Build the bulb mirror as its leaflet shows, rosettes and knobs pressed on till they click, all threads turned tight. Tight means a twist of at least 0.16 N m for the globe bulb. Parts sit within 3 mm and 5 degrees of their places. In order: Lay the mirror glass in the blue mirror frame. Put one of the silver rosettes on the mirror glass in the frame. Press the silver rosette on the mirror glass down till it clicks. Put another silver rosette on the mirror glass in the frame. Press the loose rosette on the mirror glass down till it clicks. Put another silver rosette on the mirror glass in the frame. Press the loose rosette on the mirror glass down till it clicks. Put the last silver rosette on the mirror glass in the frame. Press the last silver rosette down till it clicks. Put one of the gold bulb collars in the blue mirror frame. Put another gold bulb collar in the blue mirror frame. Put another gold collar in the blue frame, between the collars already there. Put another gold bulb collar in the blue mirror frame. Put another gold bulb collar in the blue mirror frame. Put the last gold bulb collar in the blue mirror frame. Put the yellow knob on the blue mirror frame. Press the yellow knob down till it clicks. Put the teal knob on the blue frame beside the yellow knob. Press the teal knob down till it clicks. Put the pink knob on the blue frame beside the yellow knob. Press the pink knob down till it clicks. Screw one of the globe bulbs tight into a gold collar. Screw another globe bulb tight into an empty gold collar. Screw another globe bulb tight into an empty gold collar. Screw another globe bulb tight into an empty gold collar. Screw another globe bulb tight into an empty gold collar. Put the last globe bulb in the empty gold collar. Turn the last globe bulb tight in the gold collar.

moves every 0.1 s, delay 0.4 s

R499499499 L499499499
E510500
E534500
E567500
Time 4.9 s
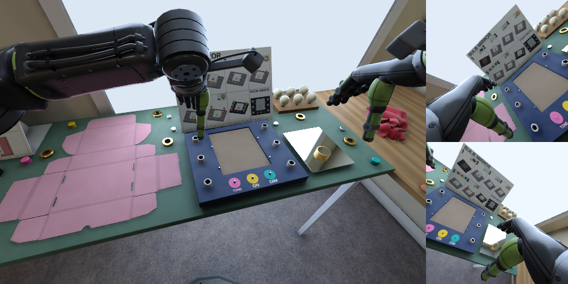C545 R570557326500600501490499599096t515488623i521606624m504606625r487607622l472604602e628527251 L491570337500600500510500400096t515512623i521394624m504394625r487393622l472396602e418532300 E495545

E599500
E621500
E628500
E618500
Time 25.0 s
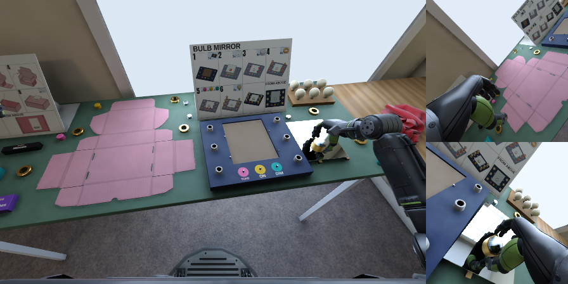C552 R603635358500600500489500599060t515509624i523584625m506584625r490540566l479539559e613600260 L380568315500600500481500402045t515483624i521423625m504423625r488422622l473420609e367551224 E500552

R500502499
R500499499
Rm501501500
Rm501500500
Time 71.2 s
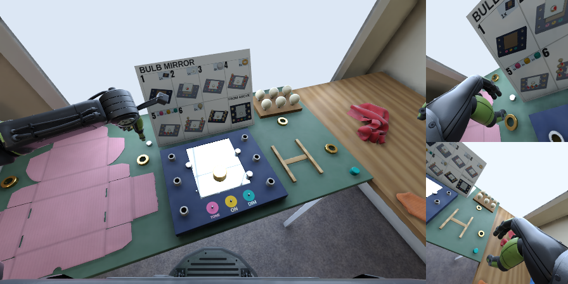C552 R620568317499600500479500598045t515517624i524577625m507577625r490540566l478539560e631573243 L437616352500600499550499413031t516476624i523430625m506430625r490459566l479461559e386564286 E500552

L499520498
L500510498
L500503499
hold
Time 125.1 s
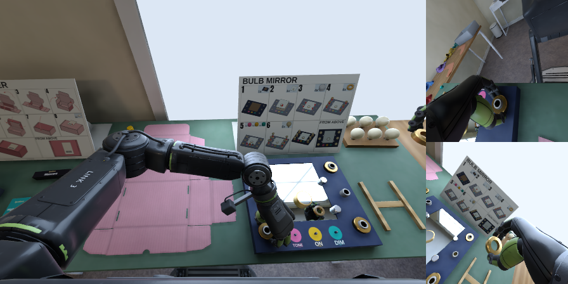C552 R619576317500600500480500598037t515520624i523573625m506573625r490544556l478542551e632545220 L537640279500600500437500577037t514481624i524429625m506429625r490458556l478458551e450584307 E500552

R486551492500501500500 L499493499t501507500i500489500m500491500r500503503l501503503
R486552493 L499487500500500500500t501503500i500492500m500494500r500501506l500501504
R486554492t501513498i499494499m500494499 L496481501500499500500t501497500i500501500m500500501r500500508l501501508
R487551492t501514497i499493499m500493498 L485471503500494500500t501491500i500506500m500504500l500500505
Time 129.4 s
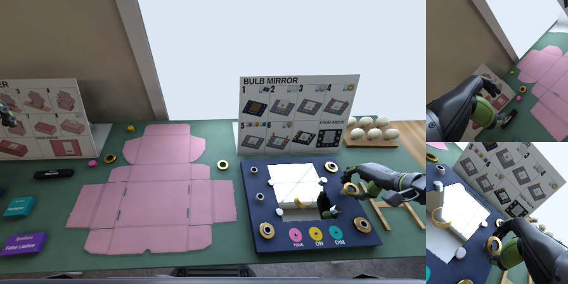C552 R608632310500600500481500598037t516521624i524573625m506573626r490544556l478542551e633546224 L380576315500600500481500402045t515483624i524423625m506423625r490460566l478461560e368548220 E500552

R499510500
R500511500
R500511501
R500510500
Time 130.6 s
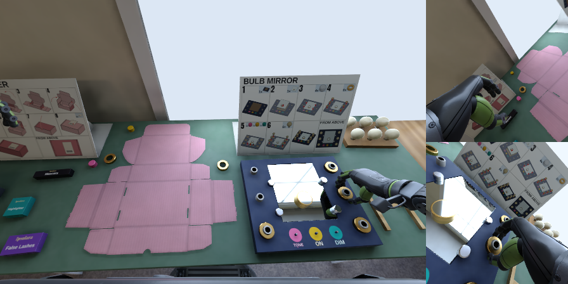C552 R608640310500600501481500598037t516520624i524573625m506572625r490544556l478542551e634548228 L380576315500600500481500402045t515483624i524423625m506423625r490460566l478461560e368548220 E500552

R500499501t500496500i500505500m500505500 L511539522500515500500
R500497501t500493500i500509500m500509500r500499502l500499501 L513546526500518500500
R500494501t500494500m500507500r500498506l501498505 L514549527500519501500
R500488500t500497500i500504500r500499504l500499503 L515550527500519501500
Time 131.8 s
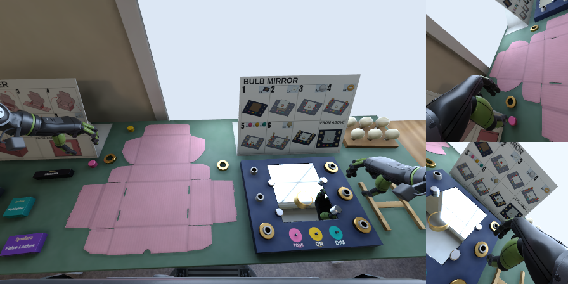C552 R610622312500600501481499598045t515518624i523578625m506578625r490540566l479539559e633545221 L394623339500600499426500432053t515487624i524420625m506419625r490460566l478461560e368556251 E500552

R512442506 L500509499
R510451505 L500502499500500500500
R507463503
R504477502
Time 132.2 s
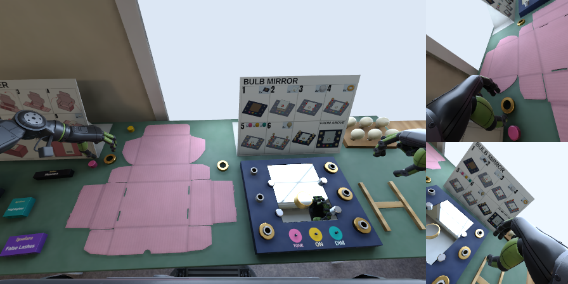C552 R616597314500600500480500598045t515517624i524577625m506577625r490540566l479539559e631544216 L397640345500600500417500445053t515487624i524420625m506419625r490460566l478461560e373564265 E500552

R503488501
R501495500
hold
hold
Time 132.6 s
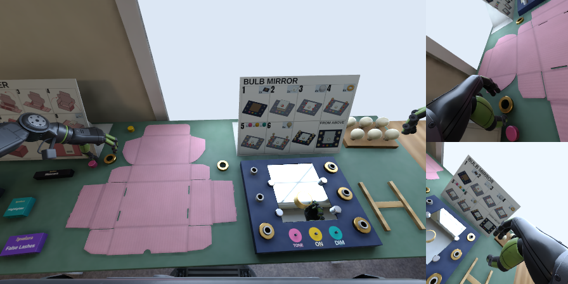C552 R619578316500600500479500598045t515517624i524577625m506577625r490540566l479539559e632545219 L397642345500600500417500445053t515487624i524420625m506419625r490460566l478461560e374565267 E500552

hold
hold
hold
R500500498 L499499499
L499499498
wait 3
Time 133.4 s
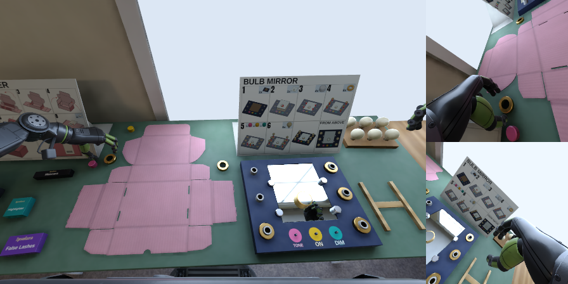C552 R620576317500600500479500598045t515517624i524577625m506577625r490540566l479539559e633545221 L397642345500600500417500445053t515487624i524420625m506419625r490460566l478461560e374565266 E500552

L502504499
L504510498
L503516498
L501518499t500494500i500506500m500506500
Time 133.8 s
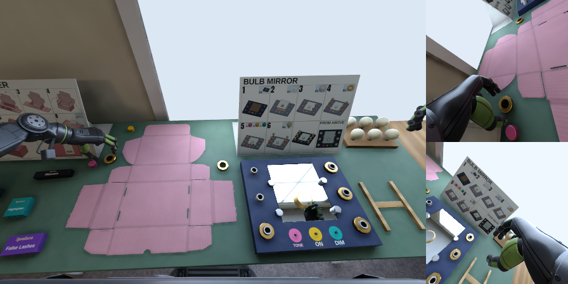C552 R620576316500600500480500598045t515517624i524577625m506577625r490540566l479539559e633545220 L397641345500600500417500445053t515487624i524420625m506419625r490460566l478461560e373565266 E500552

L501514500i500510500m500510500
L500508500t500494500i500505500m500506500
Lt500496500i500505500m500505500
Lt500499500i500501500m500501500
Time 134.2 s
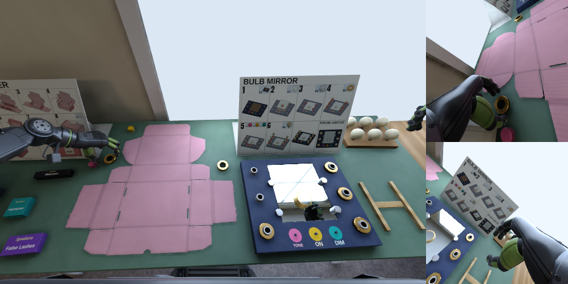C552 R620576316500600500480500598045t515517624i524577625m506577625r490540566l479539559e632545220 L398647345500600500417500445053t515487624i524420625m506419625r490460566l478461560e374567267 E500552

Lt500495499i500503499m500503499r500500499l501500499
Lt501489498i499505499m500505498r500500497l501500497
Lt501486498i499506499m500506498
Lr500500497l501500497
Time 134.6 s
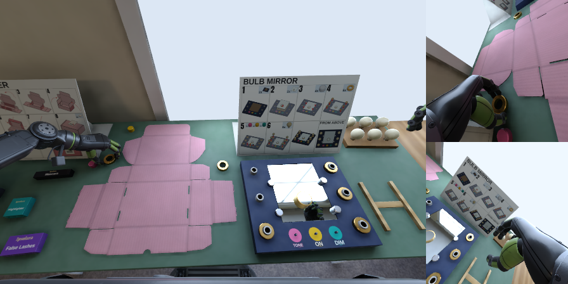C552 R620576316500600500480500598045t515517624i524577625m506577625r490540566l479539559e632545220 L398650345500600500417500445040t515482624i524427625m506427625r490460566l478461560e375569268 E500552

Lt501486498i499507499m500507499r500500497l501500497
Lt500486498r500500497
Lr500500497l500500498
Lr500500497l500500498
L500500499
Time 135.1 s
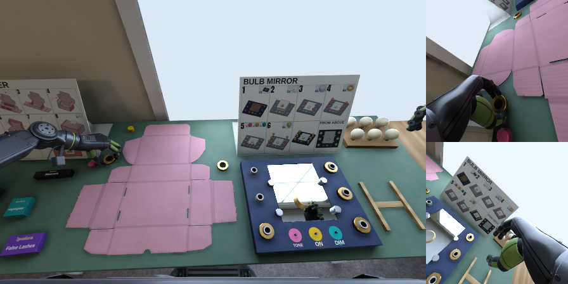C552 R620576316500600500480500598045t515517624i524577625m506577625r490540566l479539559e632545220 L398650345500600500417500445038t515481624i524429625m506428625r490460563l479461557e375569268 E500552

L501493498t501485497r500499497l500499498
L504484498
L515475495500502500500
L529472491500503500500r499499499l500499499
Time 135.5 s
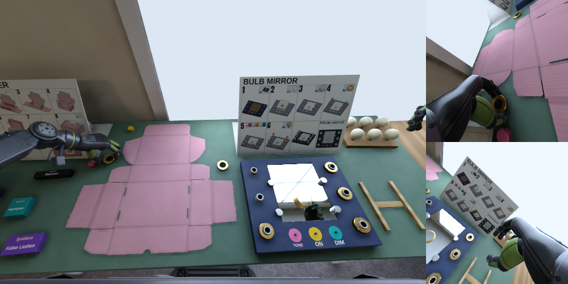C552 R620576316500600500480500598045t515517624i524577625m506577625r490540566l479539559e632545220 L398650345500600500417500445038t515481624i523429625m506428625r491460560l479461554e375569268 E500552

L543479486500504500500
L552489484500506500500
R500499499 L557494483500506500500m500508498r500498499l500499499
L560494482500506499500e503497509
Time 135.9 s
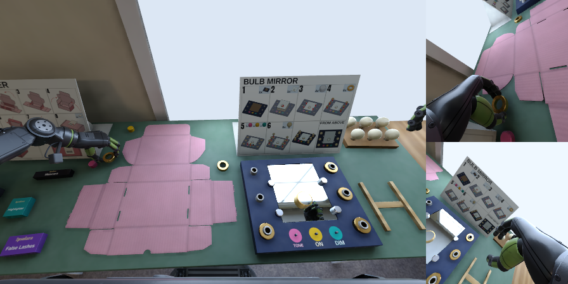C552 R620576316500600500480500598045t515517624i524577625m506577625r490540566l479539559e633545220 L401644344500600500416500446037t515481624i523429625m506428625r491459557l479460552e374566266 E500552

L560494482500506499500e506497515
L560494482500506500500
L560494481500506500500
L559494481500506500500
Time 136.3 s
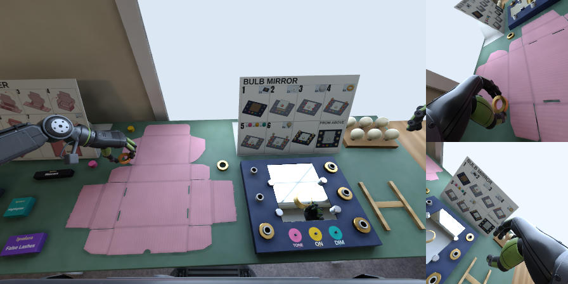C552 R620576316500600500480500598045t515517624i524577625m506577625r490540566l479539559e632545220 L426637337499600500412500453037t515481624i523429625m506428625r490457556l478459551e373563266 E500552

L559493482500506499500
L560494482499506499500
L560494481499505500500e527505534
L560494481500505500500e532505535
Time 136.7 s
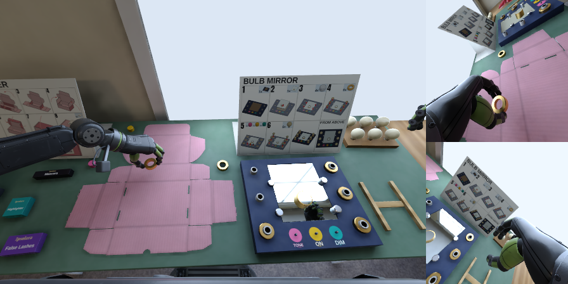C552 R620576316500600500480500598045t515517624i524577625m506577625r490540566l479539559e632545220 L449635330499600500408500461037t515481624i523429625m506428626r490457556l478458550e376563272 E500552

L559493481500506500500
L559493481500506499500
L559493481500506499500
L559494481500506500500
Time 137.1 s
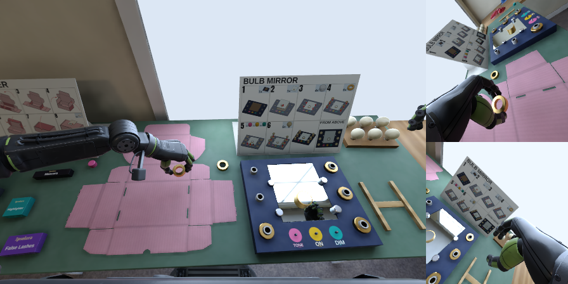C552 R620576316500600500480500598045t515517624i524577625m506577625r490540566l479539559e632545220 L475632322500600500405500469037t515481624i523429625m506428626r490457556l478458550e385565286 E500552

L559493481500506500500e554506526
L558493480500506499500e555504521
L554494482500505499500
L548496484500505499500
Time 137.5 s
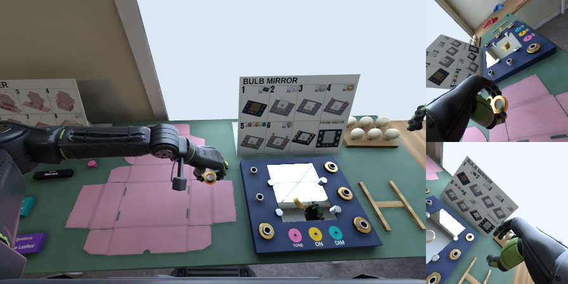C552 R620576316500600500480500598045t515517624i524577625m506577625r490540566l479539559e632545220 L501630314500600500402500478037t515481624i523429625m506428626r490457556l478458550e403570300 E500552

L536506487501504499500
L523515491501502500500
L510514495
L502508499
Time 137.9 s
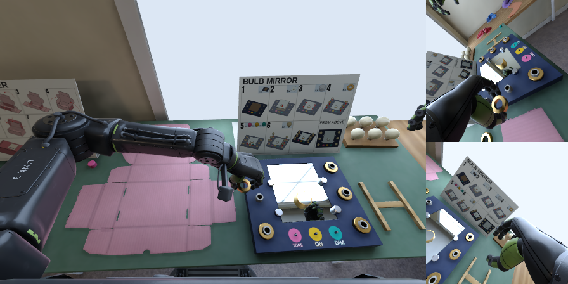C552 R620576316500600500479500598045t515517624i524577625m506577625r490540566l479539559e632545220 L526628307500600499401499487037t515481624i523429625m506428626r490457556l478458550e426572310 E500552

L499504500500500499500
hold
L499499499
hold
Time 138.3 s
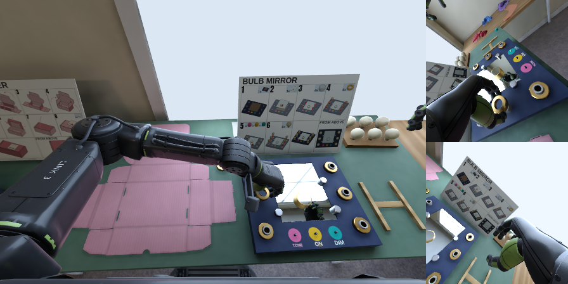C552 R619576316500600500480500598045t515517624i524577625m506577625r490540566l479539559e631545220 L537632303499600500400499490037t515481624i523429625m506428626r490457556l478458550e438576310 E500552

hold
hold
hold
hold
L498499499
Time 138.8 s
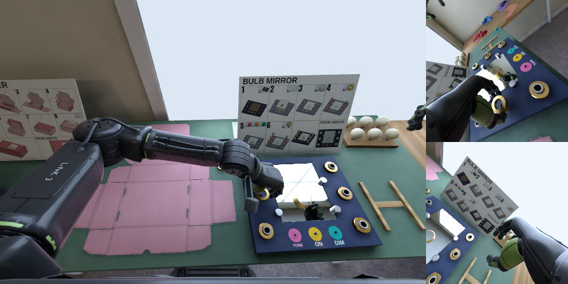C552 R619576316500600500480500598045t515517624i524577625m506577625r490540566l479539559e632545220 L538633303500600500400500490037t515481624i523429625m506428626r490457556l478458550e438577310 E500552

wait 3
L497502498
L495505497
L496508498
L498509499
L499509499
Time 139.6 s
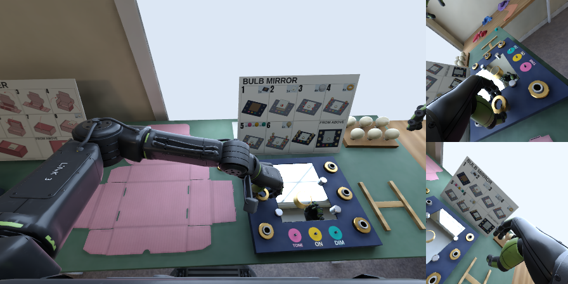C552 R619576316500600500480500598045t515517624i524577625m506577625r490540566l479539559e632545220 L537634303500600500400500490037t515481624i523429625m506428626r490457556l478458550e438577310 E500552

L499509499
L499507499
L499504499
hold
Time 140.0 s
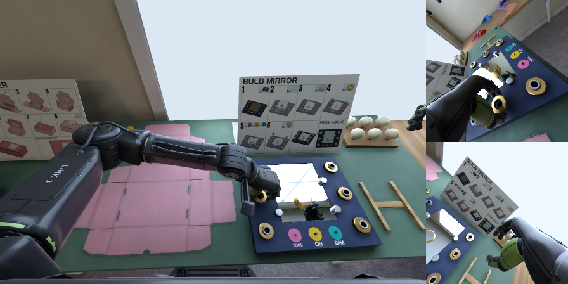C552 R619576316500600500480500598045t515517624i524577625m506577625r490540566l479539559e632545220 L536637303500600500400500490037t515481624i523429625m506428626r490457556l478458550e437579309 E500552

L499500499
hold
hold
Li500506499m499508497
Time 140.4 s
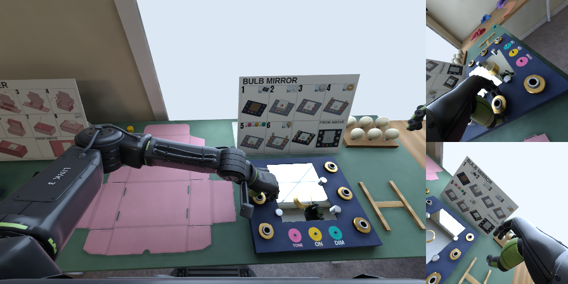C552 R619576316500600500480500598045t515517624i524577625m506577625r490540566l479539559e632545220 L536640303500600500400500490037t515481624i523429625m506428626r490457556l478458550e437581308 E500552

hold
Lt501489498i500505499m500506498
Lt500496500i500502500m500502500
L499500499t500501500i499499500m501499500
Lt500503500i499497500m500497500
L499499499t500505500i499495500m500495500
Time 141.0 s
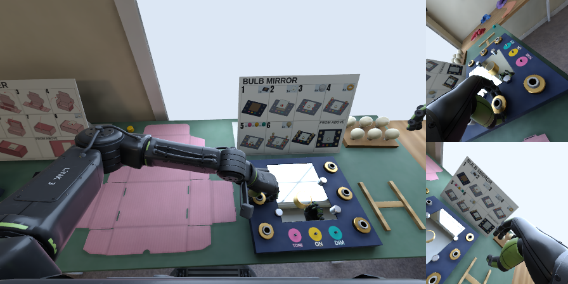C552 R619576316500600500480500598045t515517624i524577625m506577625r490540566l479539559e632545220 L536640302500600500400500490037t515481624i524429625m506428625r490457556l478458550e437581308 E500552

L499496499t500508500i500490500m500490500r500502504l500502503
L499493500t500504500i500490500m500493500r500501503l500501503
L499487500i500495500m500496500r500502507l501502506
L497482502t500499500i501500500r500500504l501501503e499487505
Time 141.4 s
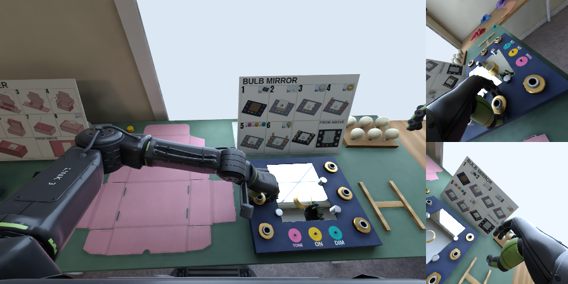C552 R619576316500600500480500598045t515517624i524577625m506577625r490540566l479539559e632545220 L536641302500600500400500490041t515483624i523428625m506427625r490457556l478458550e437581308 E500552

L490478510i500502500m500501500r500500504l500500502e492482506
L482478521r500500502l500500502e483479505
L473487531r500500502
L468498539r500500502
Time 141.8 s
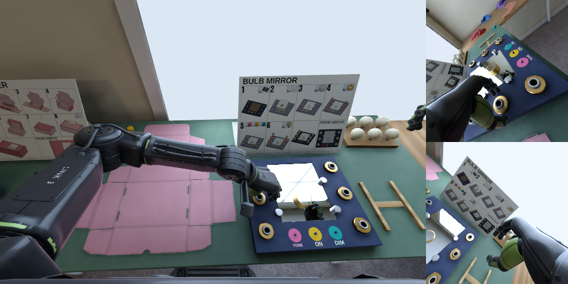C552 R619576316500600500480500598045t515517624i524577625m506577625r490540566l479539559e632545220 L536638303500600500400500490056t515488624i523417625m506418625r490458560l478460554e437580309 E500552

L464504543r500500502l500500502
L463505544r500501501
L466505541r500501501
L470507535l501500501
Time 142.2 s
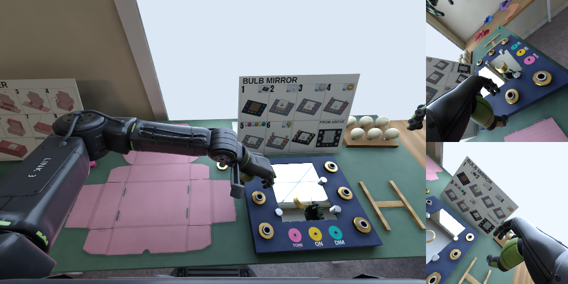C552 R619576316500600500480500598045t515517624i524577625m506577625r490540566l479539559e632545220 L529630311500600500400500490054t515488624i523419626m506419626r490459564l478461557e429572310 E500552

L478514525
L486520515
L494516506
L498508501
